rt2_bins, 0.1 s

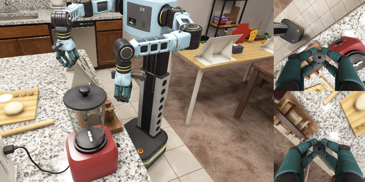R 591 -26 270, -1 1 -100, 46 -89 -1, 8, tips 19 -12 130, 19 12 130, -19 11 130, -19 -12 130. L 550 332 229, -1 0 -100, 85 53 -1, 9, tips 19 12 130, 19 -12 130, -19 -11 130, -19 13 130. Base. Camera 1023 826 729, -62 -55 -56, -69 73 5

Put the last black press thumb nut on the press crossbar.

0 125 131 125 128 127 142 255 128 128 128 128 128 128 128 128 128 128 128 128 131 125 127 128 128 142 255 128 128 128 128 128 128 128 128 128 128 128 128 128 128 128
